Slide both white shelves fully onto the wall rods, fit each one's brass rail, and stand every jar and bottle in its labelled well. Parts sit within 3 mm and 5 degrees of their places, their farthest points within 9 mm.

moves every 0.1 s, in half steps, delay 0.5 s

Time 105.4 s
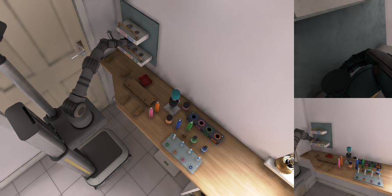C559 R459745531524550584596499473047t513509605i518567605m504568605e418698424

Rt500499500i500501500m500501500
Rt500499500i500502500m500502500
Rt500499500i500502500m500502500
Rt500498500i500503500m500503500
Rt500492500i500508500m500508500
Rt500493500i500508500
hold
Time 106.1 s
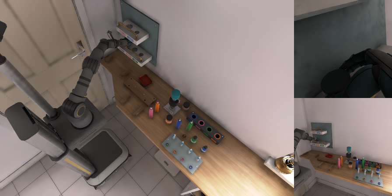C559 R459745531524550584596499473050t513507605i518569605m504570605e418698424

Rt500499500
R503498498
hold
hold
R493482480
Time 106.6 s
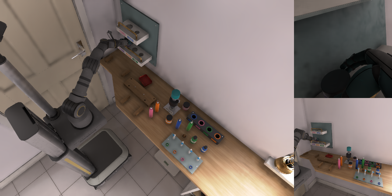C559 R459745531524550584596499473063t513501605i518576605m504577606e418698424

R483468463
R472454441
R467456428
R458464409
R458478392t500499500i500499500
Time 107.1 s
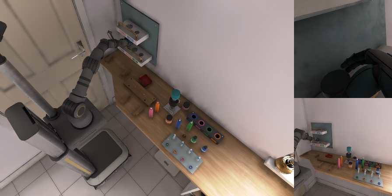C559 R460745531524550584596499473066t513500605i518578605m504578605e418698424

R473490378500502500500t500501500i500499500
R503500372499504498500i500499500
R539506377500508497500t500501500i500501500
R567510384500508497500i500501500
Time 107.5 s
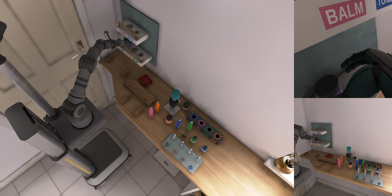C559 R455738522524549584596499474066t513500605i518578605m504578605e417688418

R584512391500510497500
R589512395500510497500
R589514395500510497500
R589514395500510497500
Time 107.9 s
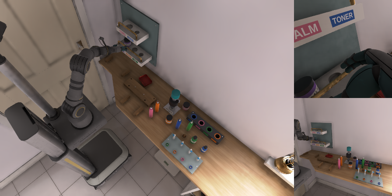C559 R451737502525549584596498473065t513501605i518578605m504578605e413675405

R589512395500510497500
R589512395502510496500
R589512395502510496500
R588514393502510496500
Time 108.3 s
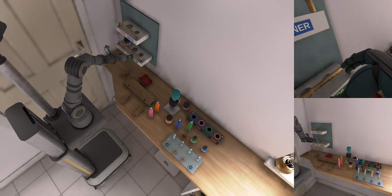C559 R464738483530548583595496468065t513501605i518578605m504578605e412669395

R585514393500510497500
R582514393502510499500
R581512391502510499500
R580512389503510498500
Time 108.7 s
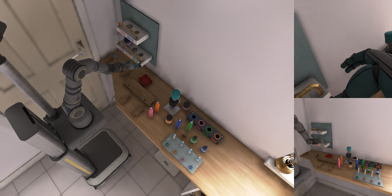C559 R479741465536546581592495462065t513501605i518578605m504578605e412667388

R578514386503510498500
R575514386504510499500
R571514384506510501500
R568514383506510501500
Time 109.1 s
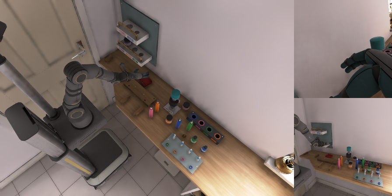C559 R494743447541545579590494457065t513501605i518578605m504578605e415666384

R564518381506512501500
R564522381506512501500
R558534383506514501500
R555546385504514499500
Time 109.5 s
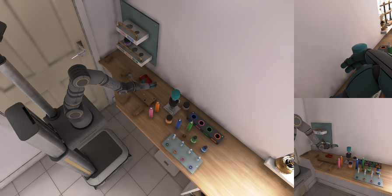C559 R507745428546543578588494452065t513501605i518578605m504578605e419667380

R547562391504516499500
R543576396504516499500e570552464
R535590405506516501500
R528600413506518498500
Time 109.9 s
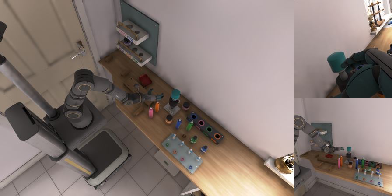C559 R518748408550541576584496446065t513501605i518578605m504578605e425670375

R519608424506518498500
R513610433506518498500
R509596449504514499500
R504574462502512499500
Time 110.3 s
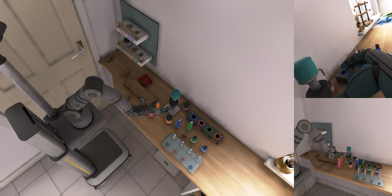C559 R526759389557538573579498439065t513501605i518578605m504578605e436676370

R502542479
R500520490500504500500
R500504497
hold
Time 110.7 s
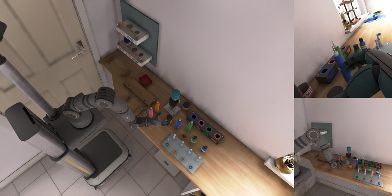C559 R529777376564535568573500432065t513501605i518578605m504578605e448689364

hold
hold
hold
R501498504
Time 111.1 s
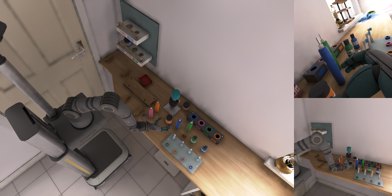C559 R530784372567534566570500429065t513501605i518578605m504578605e453698362

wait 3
R511508515
R524514527
R535522541
R540524545t500502500i500497500m500497500
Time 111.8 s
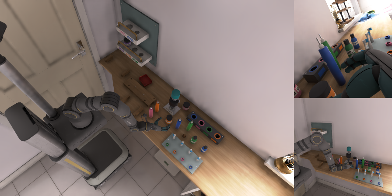C559 R530784372567534566570500429065t513501605i518578605m504578605e452698363

R538522542t500507500i500491500m500492500
R533518535t500511500i500488500m500488500
R522512523t499511500i500488500m500488500
R512508513t499510500i500488500m500488500
Rt500510500i500489500m500489500
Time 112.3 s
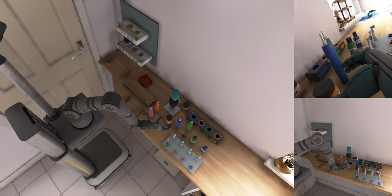C559 R533786376567534566570500429065t513501605i518578605m504578605e454700364

Rt500501500i500499500m500499500
Rt500509499i500497499m500499499
Rt501516497i499493498m500497498
Rt500517497i499491498m500495498
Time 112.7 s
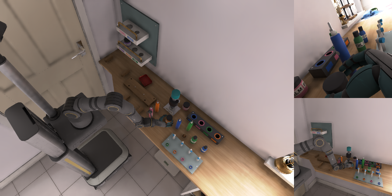C559 R539789382567534566570500429044t513510605i518567605m504567606e456705367

R500496500t500518497i499488498m500492498
R498472497
R495444494
R494412495
R490394503502498499500
R482386523502494499500
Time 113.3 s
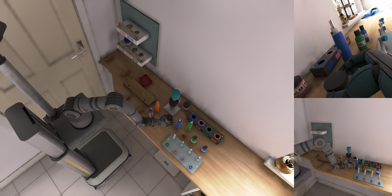C559 R539790383567534566570500429039t513513605i518563605m504564605e456706367

R478382544502492499500
R473384564500488497500
R470386577500488497500
R467390584500486497500
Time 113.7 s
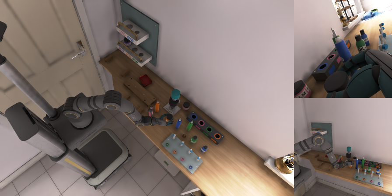C559 R539783382567534566570500428038t512512605i517562606m504564605e454699367

R464394586502486496500
R459400590502486496500
R453408594502488496500
R443418599502488496500
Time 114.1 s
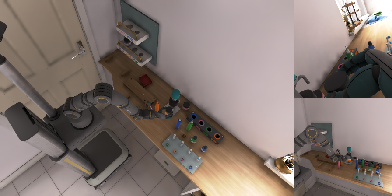C559 R535763388565534568573500431038t512512605i517562606m504564605e444684368

R436430602502488496500
R428442605501488494500
R422454604501488494500
R416468606501488494500
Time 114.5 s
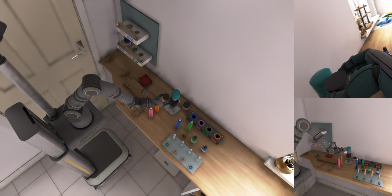C559 R529745402560532573578499437038t512512605i517562606m504564605e432673372

R411478605501488494500
R409484606501488494500t503518496
R409488606502490493500
R409490606504490495500
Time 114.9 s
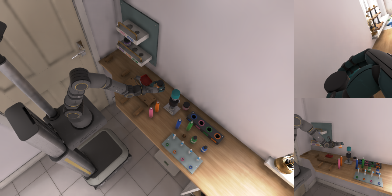C559 R519733419556530578582498442038t512512605i517562606m504564605e420667376

R409494606504488495500
R409494606505486494500
R412496607505486494500
R413498608507486492500t501518497
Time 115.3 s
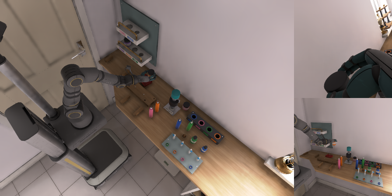C559 R504728437551528581585495448038t512512605i517562606m504564605e412665378

R413500608507484492500
R413502608507484492500
R413502608508482491500
R415504607508482491500
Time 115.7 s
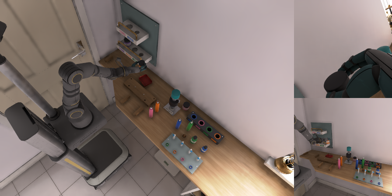C559 R488726456547524585588493454038t513512604i517562606m504563605e410665382

R418506605508482491500
R432506587508486494500
R450506567508488494500
R471502538
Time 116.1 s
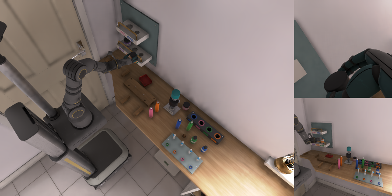C559 R473726474540519589592490461038t513512604i517562606m504563605e413667389

R487500517
hold
hold
hold
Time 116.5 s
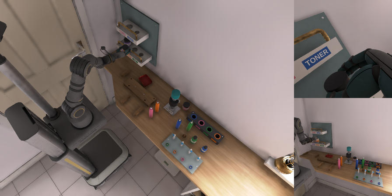C559 R459727492532513594594487469038t513512604i517562606m504563605e416673400

hold
hold
R503498498t500518497
R505498496
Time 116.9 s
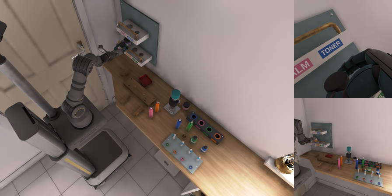C559 R455727497530510595595486472038t513512604i517562606m504563605e417675403

hold
hold
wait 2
R517498517
R535498534
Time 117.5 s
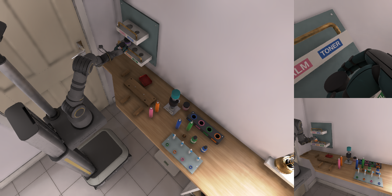C559 R455727497529510595595486472038t512512604i517562606m504563605e417675403

R556500553
R566500563
R571500567501500502500
R570504565498500504500
R556518553491500511500
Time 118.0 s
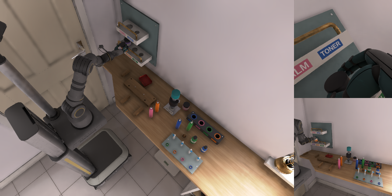C559 R456727498530510595595486472038t512512604i517562606m504563605e417675403

R540534535481500519500
R524544519475500526500
R513548511473500527500t503518497
R508542507479498523500
